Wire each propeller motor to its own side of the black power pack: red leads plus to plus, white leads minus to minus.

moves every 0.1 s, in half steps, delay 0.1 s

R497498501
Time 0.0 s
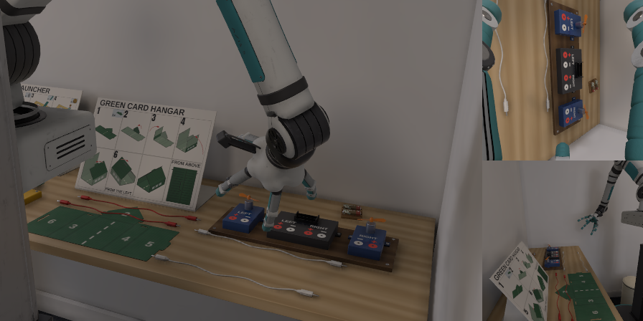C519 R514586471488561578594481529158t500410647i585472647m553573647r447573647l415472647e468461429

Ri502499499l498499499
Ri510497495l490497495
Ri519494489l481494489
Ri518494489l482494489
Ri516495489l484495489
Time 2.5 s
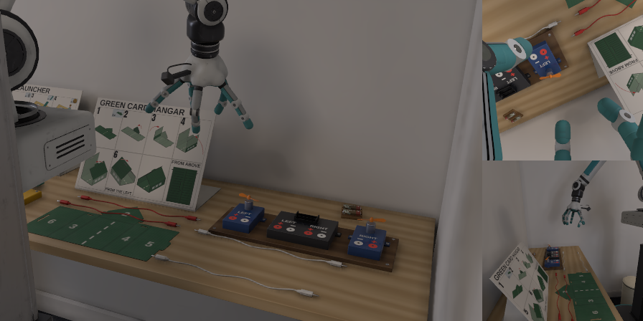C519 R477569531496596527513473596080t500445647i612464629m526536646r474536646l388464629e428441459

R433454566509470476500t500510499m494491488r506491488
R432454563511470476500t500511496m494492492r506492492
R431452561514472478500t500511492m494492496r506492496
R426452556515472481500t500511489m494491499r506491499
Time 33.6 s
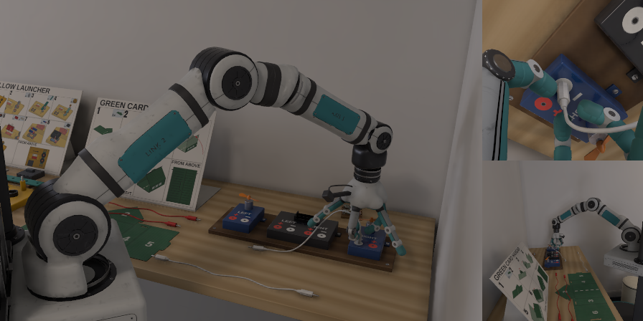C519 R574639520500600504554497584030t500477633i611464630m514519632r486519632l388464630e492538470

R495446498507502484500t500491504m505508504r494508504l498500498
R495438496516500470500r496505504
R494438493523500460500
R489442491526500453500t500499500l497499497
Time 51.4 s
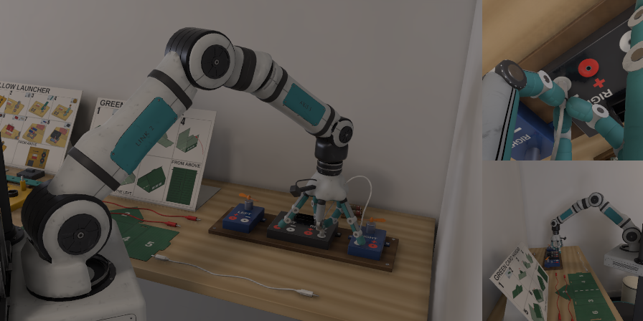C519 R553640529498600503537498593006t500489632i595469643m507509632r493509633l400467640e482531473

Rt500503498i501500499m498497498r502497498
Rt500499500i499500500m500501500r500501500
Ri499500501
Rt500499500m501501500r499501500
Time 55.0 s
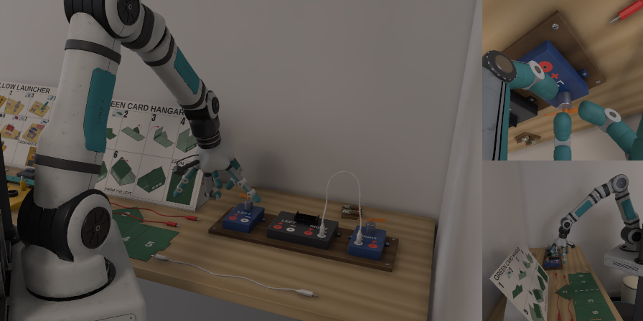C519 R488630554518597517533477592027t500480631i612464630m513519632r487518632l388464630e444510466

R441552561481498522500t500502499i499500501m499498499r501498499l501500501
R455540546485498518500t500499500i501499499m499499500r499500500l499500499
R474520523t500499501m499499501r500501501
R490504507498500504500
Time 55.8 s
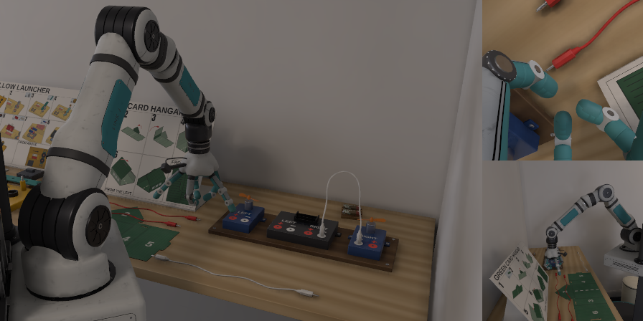C519 R474642568501600500535499594026t500479633i613463629m513517633r488517633l387464629e448523487

R500498500
hold
Rl500500501
hold
hold
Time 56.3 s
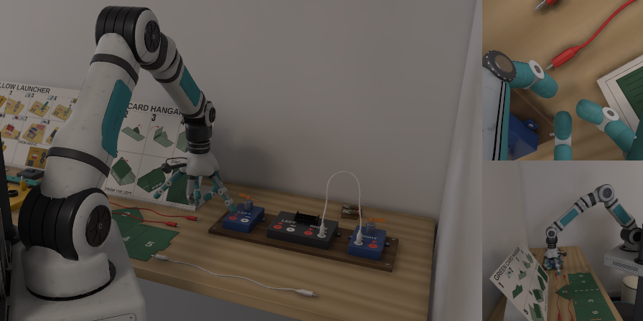C519 R474642569500600501535499594026t500479633i613463629m513517633r488517633l387463628e448523487

R493504497500506500500
R485514493500516500500
R476528491499528502500
R471538491499536502500
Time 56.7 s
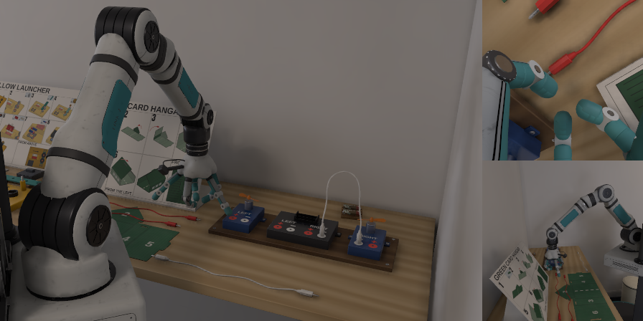C519 R472644568500600500542500591026t500479633i613463629m513517633r488517633l387464629e447523487

R473540492500532500500
R479538493500524500500
R487528494
R495520496t500502500m499499500r501498500
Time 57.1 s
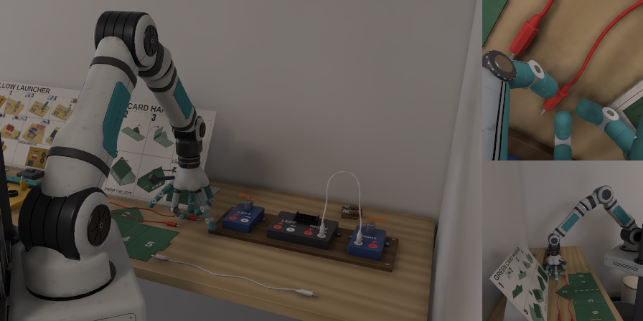C519 R467653567500600500560500580026t500479633i613463629m513517633r488517633l387464630e446525490

Rt500505500m497496500r503495500
R501502498t500505500
Rt500505500m497496500r503496500
Rt500505500m497496500r503496500
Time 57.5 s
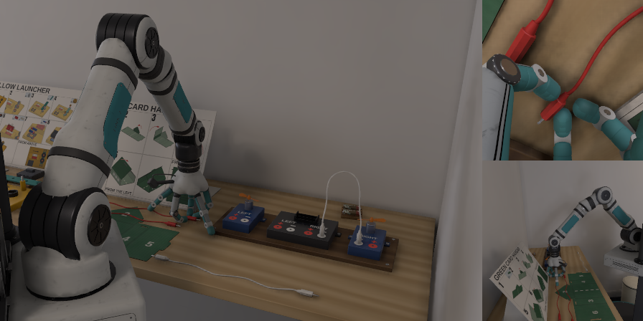C519 R467655567500600500560500580017t500483633i613463629m510514633r490513633l387464630e446526491

R499498497500502500500t500505500m497496500r503496500
Rt500499500m497496500r500500499
Rm497496499
Rt500498499m497496500
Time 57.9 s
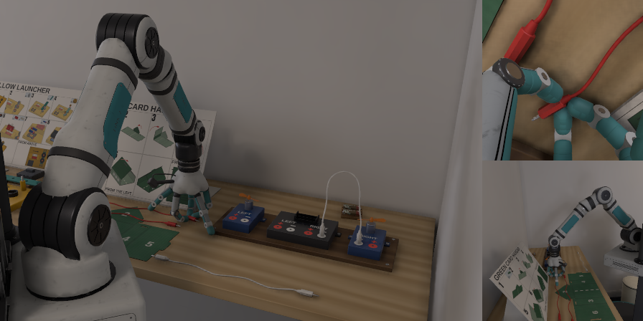C519 R467655567500600500561500579011t500486633i613463629m507510633r492512633l387464630e447526491

Rm497496500
hold
Rt500503498i499501501m499499498r501498499
Rt500506496i497501503m498498496r503496497l503501503
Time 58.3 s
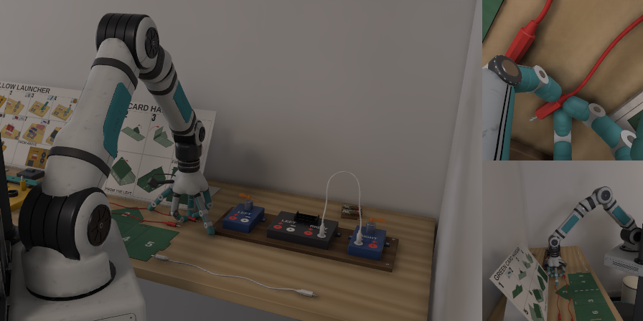C519 R467655567500600500561500579010t500484633i613463629m505506633r491512632l387464630e446526491

Rt500507495i494502505m497496495r504495496l507502506
Rt500504498i494502505m498498498r502497498l508502506
Ri494502505r502498499l507502506
Ri494502505r502498499l506502505
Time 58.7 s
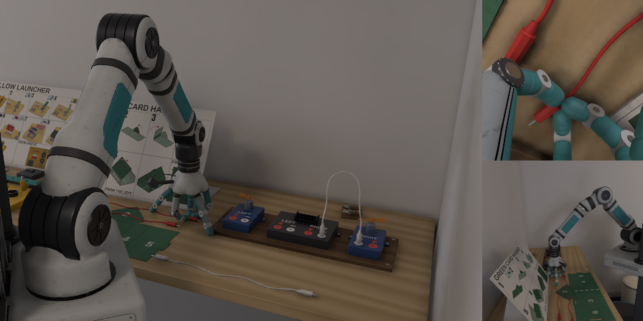C519 R467655567500600500561501579005t500488630i607465633m504505631r492510631l393465634e447526491

Rt500503498i494502505m498498498r503497498l506502505
Rt500504498i494502504
Rt500505497i494502504m497497497r503496497l506503505
R500494500i494502504
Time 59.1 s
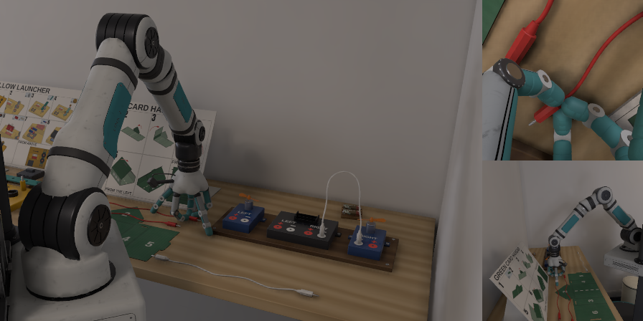C519 R467655567500600499561501579004t500489631i604466636m504505631r492510631l394465636e447526491

R499486497502496501500i494502504m497496497
R502480486503486499500i494502504l505503504
R504478471501476498500i494502504
R506488459500466500500i493502504r504495497
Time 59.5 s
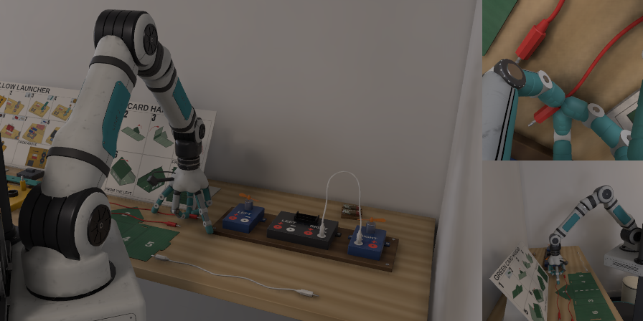C519 R467652565500600500556500583004t500489631i598468640m504505631r492510631l399466639e446525489

R506502452500460500500i493502504
R505510465500470500500i494502503
R502512481500484500500
R499508493t500501498i503499498m499500498r502498497l497499498
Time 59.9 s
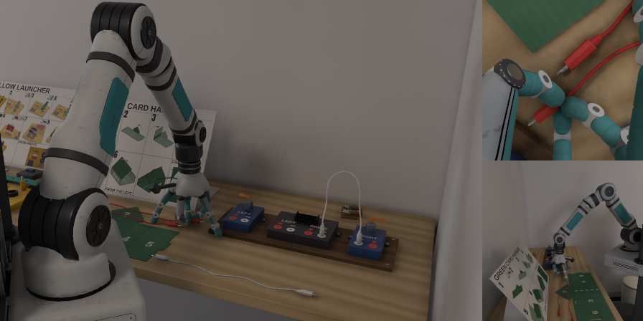C519 R468653557500600500535500594004t500489631i592470644m504505631r493510632l400468640e446521485

Rt500496500i510496494m504506500r498503499l491497493
R500504496t500492501i516493489m507511501r496506500
Rt500491502i512495492r496506501
Rt500494502i513495490l496498496
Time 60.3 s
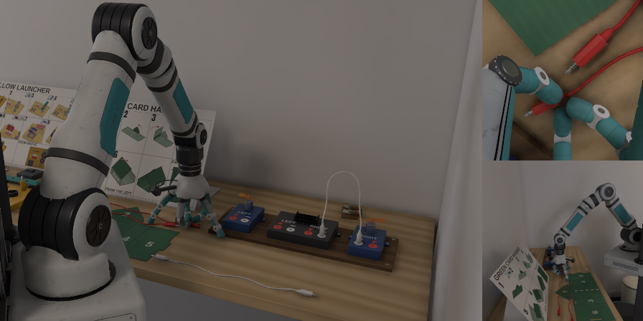C519 R468654557499600500534500594015t500484631i604467637m508511631r490513631l393466635e447521485

Rt500498501l496498496
hold
Ri502500499
R504502495l496499496
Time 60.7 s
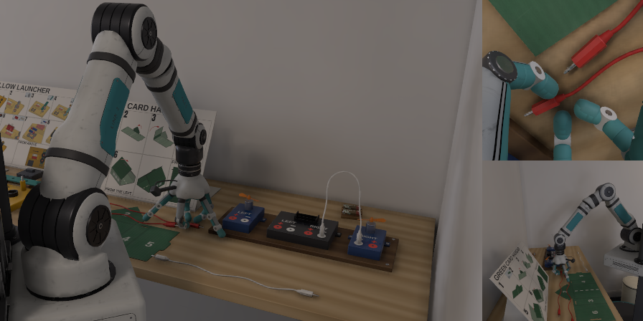C519 R468654557500600500534500594023t500480633i613463629m511516632r488516632l391464633e447521485

R510506493t500502500m499499500r501499500
R509506495t500505500m497496500r503496500
Rt500505500
Rt500505500m497496500r503496500
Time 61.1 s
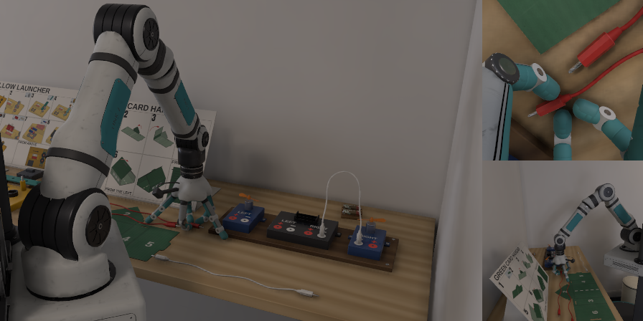C519 R470655556500600500534500594018t500483633i612464630m510514633r490514632l391464633e447522486

R499498497t500505500m497496500r503496500
Rt500505500m497496500r503496500
Rt500501500m497496500r501498500
Rt500502499m499499499r501498499
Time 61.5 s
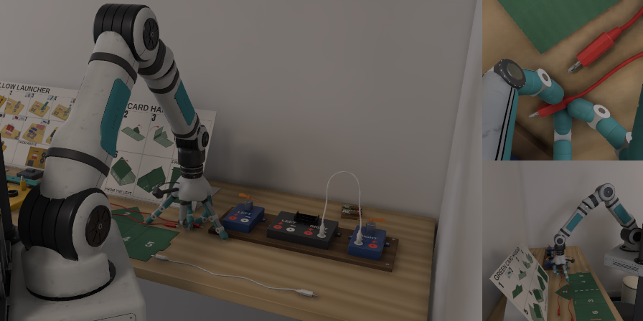C519 R470655556500600500534500594009t500488633i611464631m507510633r492511633l391465633e447522486

Rt500505497i499500500m497496497r503496497l498499498
Rt500508494i496501503m496495495r504494495l501500501
Rt500508494i494502505m496494495r505494495l504501504
Ri493502505l506502505
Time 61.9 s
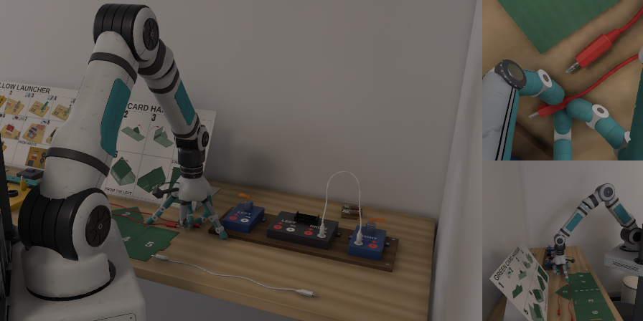C519 R470655556499600500534500594008t500488633i609465633m506509633r492510633l392465634e447522486

Ri493502506l506502505
Ri493502505l506502505
hold
hold
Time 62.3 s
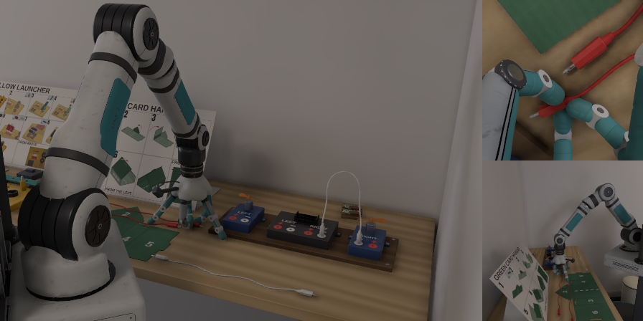C519 R469654556499600500534500594007t500488633i606466636m507509633r493510633l395466636e447522485

R501498498
R501494498i498500502r504494495l503501502
Rt500504497i502499499m498498497r502497497l499500499
R501498498t500497499i504499497m502503499r498502499l499500499
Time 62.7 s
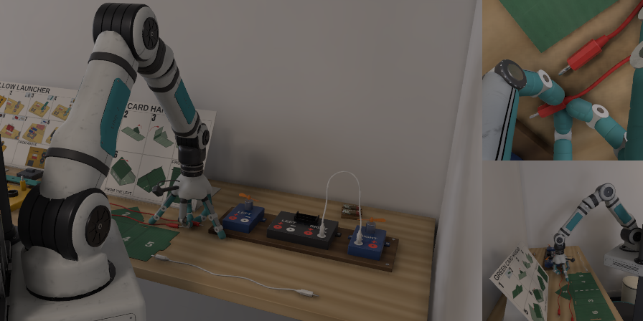C519 R470654556499600500534501594007t500488633i602467638m507509633r493510633l397466638e447521485

Rt500492500i508497493m505507500r496505500l494498495
Rt500492500i509497492m505507500r495506500l491497492
Rt500493501
Rt500498500r498502500
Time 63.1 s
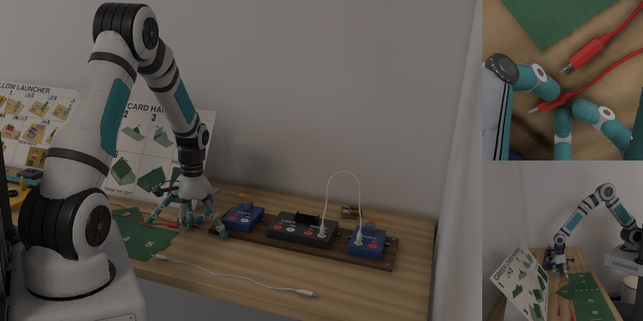C519 R470654556499600500534500594021t500481633i610464631m511515632r489515632l391464632e447521485

Rm501500500
hold
R501502498
R502506496t500502500m499499500r501499500
R502506496t500505500m497497500r503496500
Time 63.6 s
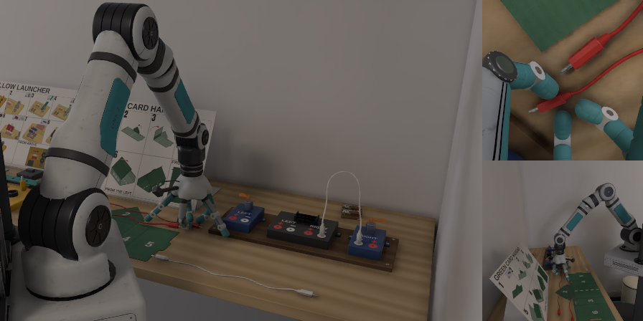C519 R470654556500600500534500594024t500480633i613463629m512516632r488516633l387463629e447521485

Rm497497500
Rt500505500m497496500r503496500
Rt500505500m497496500r503496500
Rt500505500m497496500r503496500
